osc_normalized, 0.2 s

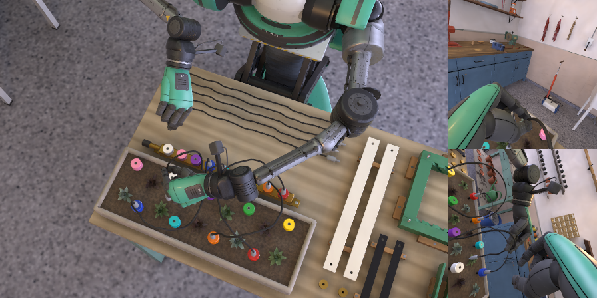R 534 -112 347, 49 -32 -81, 75 64 20, 8, tips 15 31 124, 15 63 126, 7 44 74, -10 40 67, -21 40 59. L 638 -79 281, -33 -70 -63, -84 52 -14, 0, tips 18 -39 125, 21 -52 126, 6 -45 63, -10 -43 56, -22 -42 51. Base. Camera 902 270 1413, -31 -20 -93, -40 92 -7

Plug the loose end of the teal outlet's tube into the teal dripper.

[0.032, -0.100, -0.053, 0.184, 0.078, -0.100, 0.79, 0.000, 0.000, 0.000, 0.000, 0.000, 0.000, 0.000, 0.000, 0.000, 0.000, 0.000, 0.000, 0.000, 0.000, 0.000, 0.000, 0.002, 0.016, 0.000, 0.003, 0.041, 1.00, 0.000, 0.000, 0.000, 0.000, 0.000, 0.000, 0.000, 0.000, 0.000, 0.000, 0.000, 0.000, 0.000, 0.000, 0.000, 0.000, 0.000, 0.000]
